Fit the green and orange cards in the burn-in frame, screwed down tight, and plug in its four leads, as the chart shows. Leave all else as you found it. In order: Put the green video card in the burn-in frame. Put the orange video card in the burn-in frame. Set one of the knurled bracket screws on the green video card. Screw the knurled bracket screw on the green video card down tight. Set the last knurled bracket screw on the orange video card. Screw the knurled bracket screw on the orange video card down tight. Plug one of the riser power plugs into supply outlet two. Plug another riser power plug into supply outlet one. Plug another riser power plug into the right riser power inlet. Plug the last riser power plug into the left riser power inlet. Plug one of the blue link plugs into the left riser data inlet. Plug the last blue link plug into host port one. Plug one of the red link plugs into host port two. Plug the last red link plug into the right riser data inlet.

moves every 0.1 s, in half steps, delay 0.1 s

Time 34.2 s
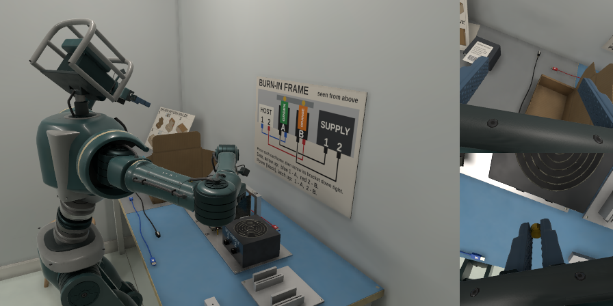C518 R497629483500600499590500456012e493577408 L401560621568551553561500421110e318592602

R517488597502464500500
R515488599502464500500
R515488597502464500500
R517488597502464500500
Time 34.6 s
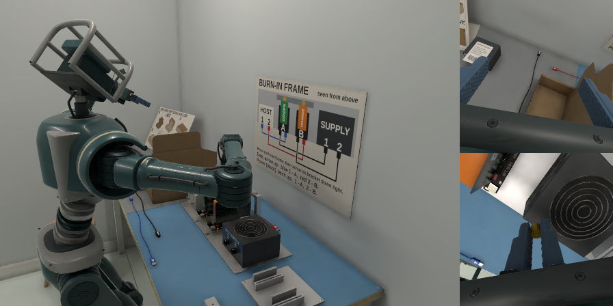C518 R500627504500600500598500482012e501577429 L401560621568551553561500421110e318592602

R517488599502462500500
R515490597500464498500
R515490597500464498500
R516490595502464500500
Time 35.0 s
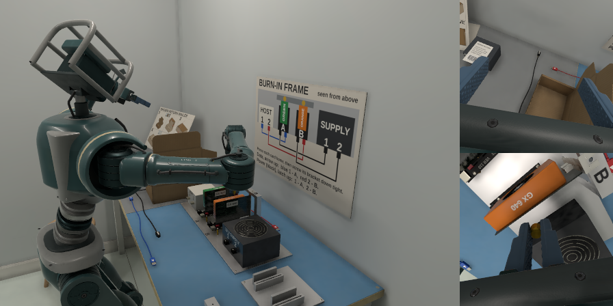C518 R503624526500600499599500510012e503576451 L401560621568551553561500421110e318592602

R516488595502464500500
R517488597502464500500
R517488597502464500500
R516492595502464500500
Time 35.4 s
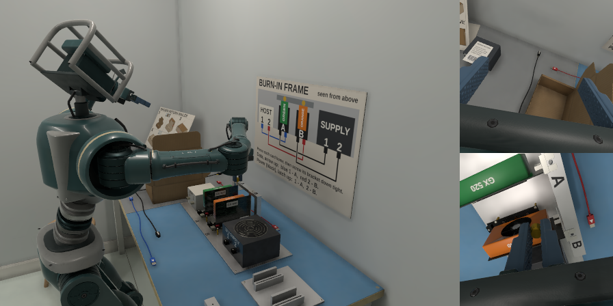C518 R507622547499600499593501537012e498574473 L401560621568551553561500421110e318592602

R513498585502468498500
R510512553502480498500
R506522519502492498500
R504518502
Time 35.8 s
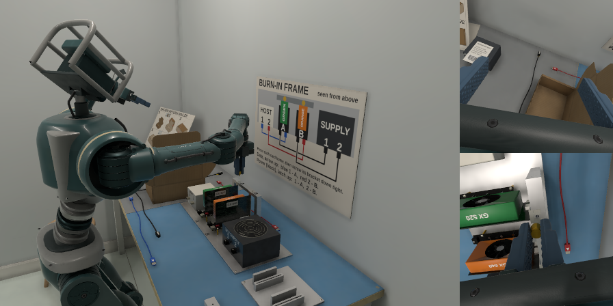C518 R508624559500600500586500552012e492574486 L400560621568551553561500421110e318592602

R502506500500500500500
hold
hold
R500508498
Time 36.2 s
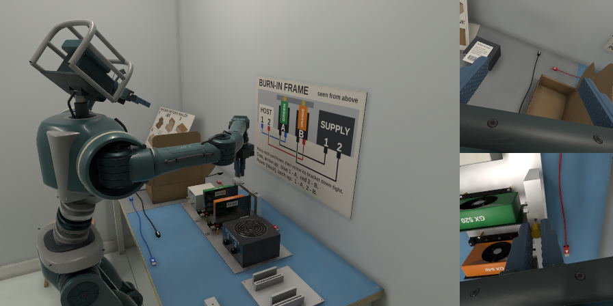C518 R509624559500600500586500552012e492574486 L401560621568551552561500421110e318592602

R500516496
R500516498
R500510500
R500506500
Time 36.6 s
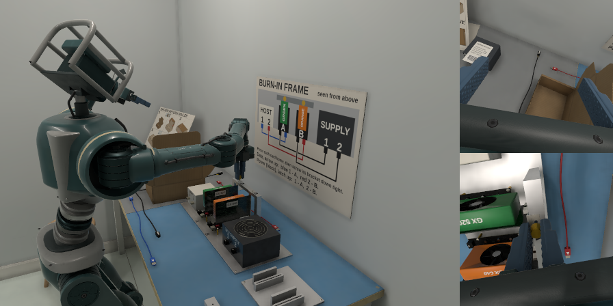C518 R509627558500600500586500552012e492576485 L401560621568551552561500421110e318592602

R500506500
R500506500
R500506500
R500506500
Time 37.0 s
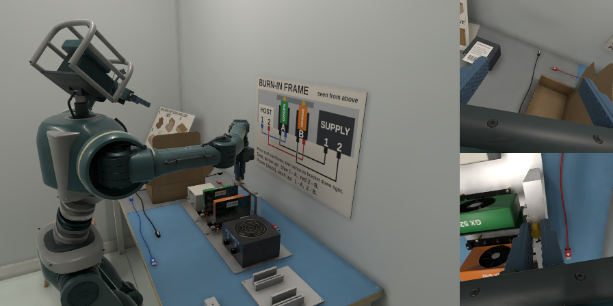C518 R508629558500600500586500552012e492576485 L401560621568551552561500421110e318592602

R500504500
hold
R500504500
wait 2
R500504500500544500500
R500504500500590500500
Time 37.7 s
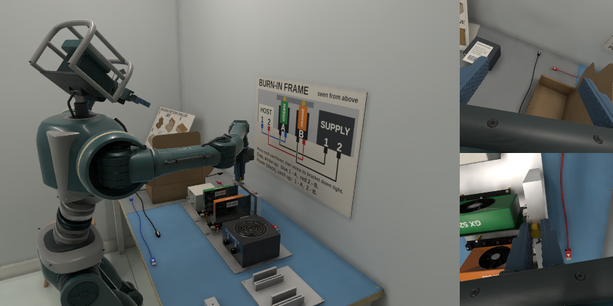C518 R508629558500600500591500540012e492576485 L401560621568551552561500421110e318592602

R500504500500606498500
R500504500500606498500
R500504500500608498500
R500504500500608498500
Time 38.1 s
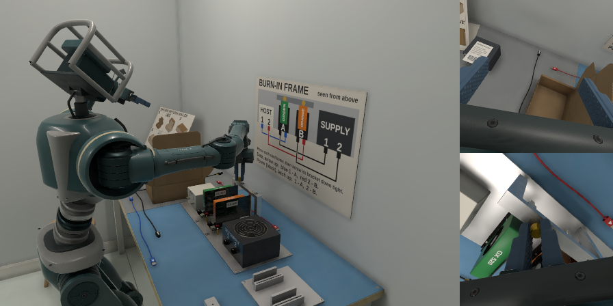C518 R508629558500600500593500463012e492577485 L401560621568551552561500421110e318592602

R500504500500608498500
R500504500500606498500
R500504500500608498500
R500504500500608498500
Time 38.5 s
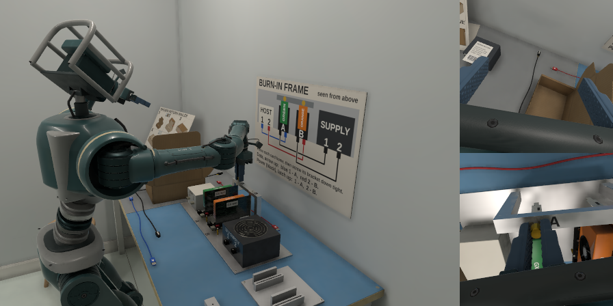C518 R509629558500600500537500407012e492577485 L401560621568551552561500421110e318592602

R500504500500608500500
R500504500500608500500
R500504500500606498500
R500504500500608498500
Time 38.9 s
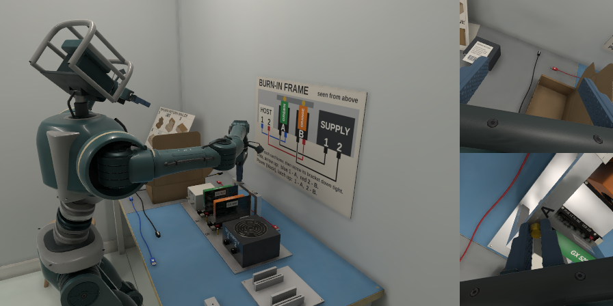C518 R509629558500600500460501408012e492578485 L401560621568551552561500421110e318592602

R500504500500610500500
R500504500500608500500
R500504500498608500500
R500504500500600500500
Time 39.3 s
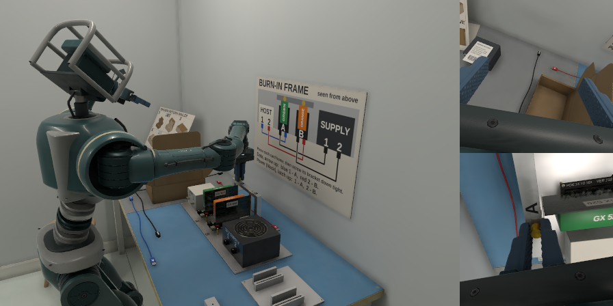C518 R509629558500600500403500475012e492578485 L400560621568551552561500421110e318592602

R500504500500564500500
R500504500500524500500
hold
hold
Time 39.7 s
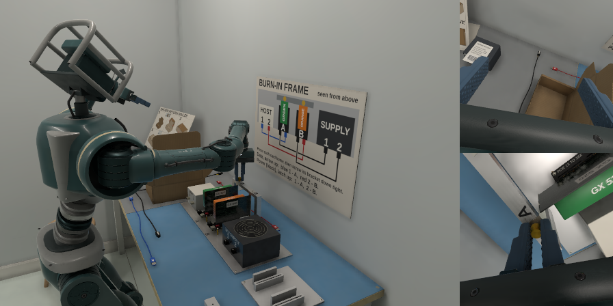C518 R508629558500600500400500494012e492579485 L401560621568551552561500421110e318592602

R500504500498500500510
R500504500498500500508
R500504500500500500500
hold
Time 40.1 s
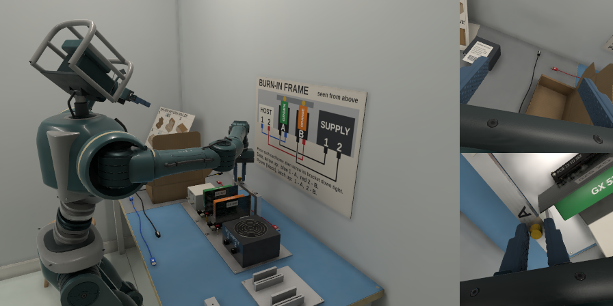C518 R508629558500600500400500494020e492579485 L401560621568551552561500421110e318592602

R500498500500492500500
R500498500500454500500
R500500500500412500500
R500500500500392502500
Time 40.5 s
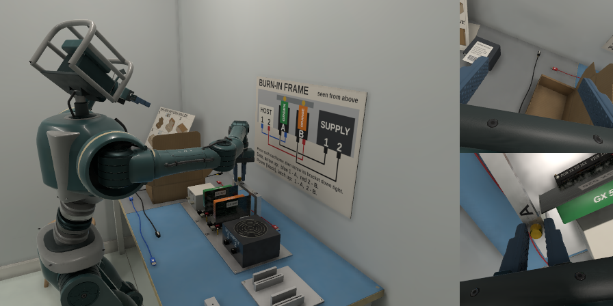C518 R508629558500600500408500461020e492578485 L401560621568551552561500421110e318592602

R500500500500390502500
R500500500500390502500
R500500500500388500500
R500500500500390500500
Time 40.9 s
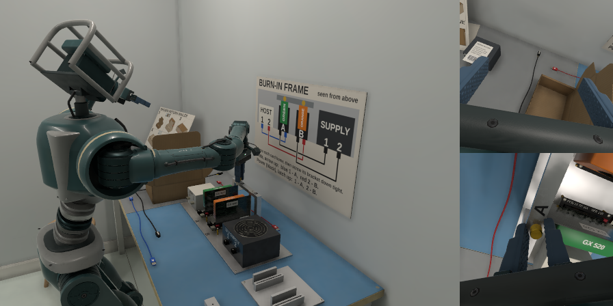C518 R508629558500600500467500406020e492578485 L401560621568551552561500421110e318592602

R500500500500390502500
R500500500500390502500
R500500500500388500500
R500500500500388500500
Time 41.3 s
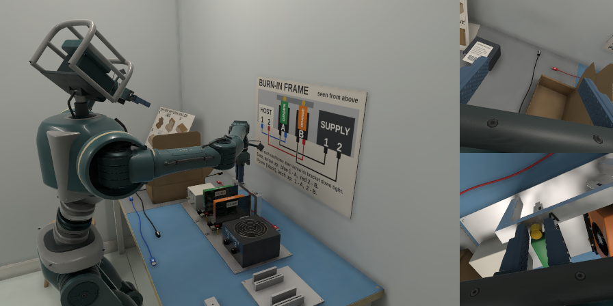C518 R508629558500600500548500412020e492577485 L401560621568551552561500421110e318592602

R500500500500388502500
R500500500500388502500
R500500502500388502500
R500500500500390502500
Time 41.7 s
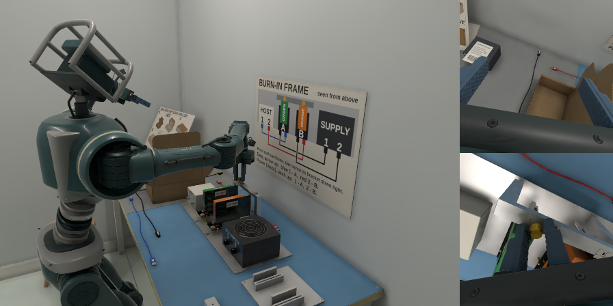C518 R509629558500600500597500477020e492577485 L401560621568551552561500421110e318592602

R500500500500388500500
R500500500500388500500
R500500500500388502500
R500500500500390502500
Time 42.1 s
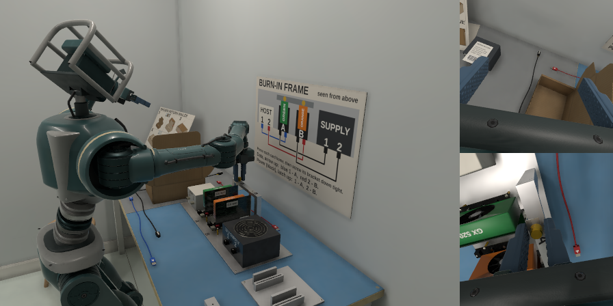C518 R508629558500600500582500557020e492576485 L401560621568551552561500421110e318592602

R500500500500390502500
R500500500500390502500
R500500500500390502500
R500500500500390500500
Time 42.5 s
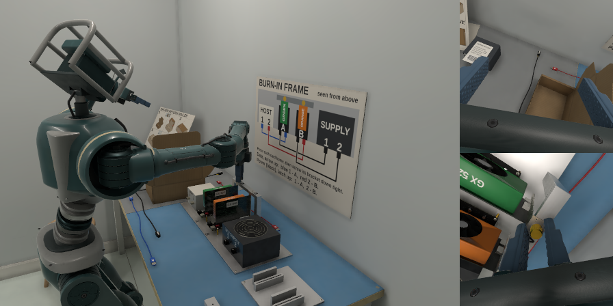C518 R508629558500600500503500600020e492576485 L401560621568551552561500421110e318592602

R500500500500390500500
R500500500500390502500
R500500500500388502500
R500500500500390500500
